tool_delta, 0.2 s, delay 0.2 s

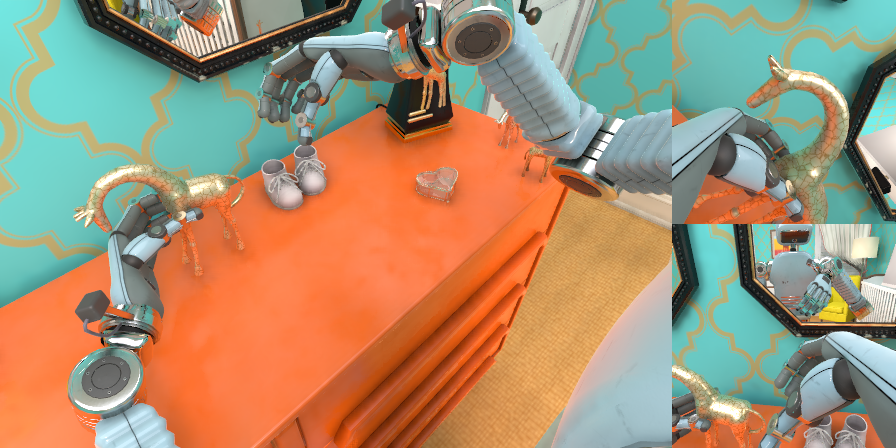R -79 261 468, -52 76 -40, -64 -3 77, 64, tips 16 49 128, 25 129 127, 7 129 128, -12 130 123, -28 132 107. L -238 363 422, 71 -12 69, 69 -5 -72, 35, tips 15 -65 128, 25 -119 128, 6 -114 127, -11 -115 122, -28 -121 106. Camera 1358, -5 69 72, 100 7 0

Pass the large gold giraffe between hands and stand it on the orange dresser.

R500500500t500500500i500500500m500501500l500500500 L500497497500500500485t502482496i499517498m500504499r500504500l500504501
